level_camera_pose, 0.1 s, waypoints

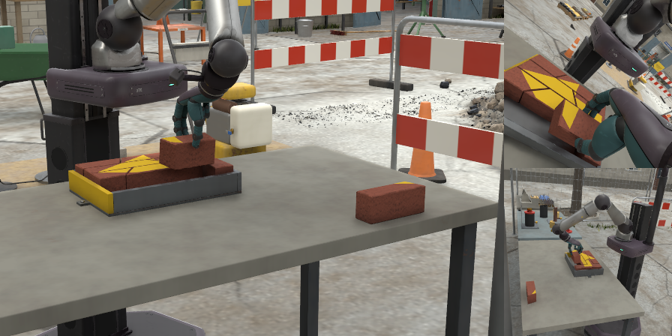R -138 402 1801, -8 99 12, -53 -15 83, 42, tips 15 18 124, 24 75 126, 7 75 125, -10 43 56, -22 42 51. Base. Camera 1340, 0 25 97, 100 0 0
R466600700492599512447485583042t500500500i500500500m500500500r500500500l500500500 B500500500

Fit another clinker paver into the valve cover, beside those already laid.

R466607700492599512447486583027t504535489i498481495m499482494l501499501 B499500500
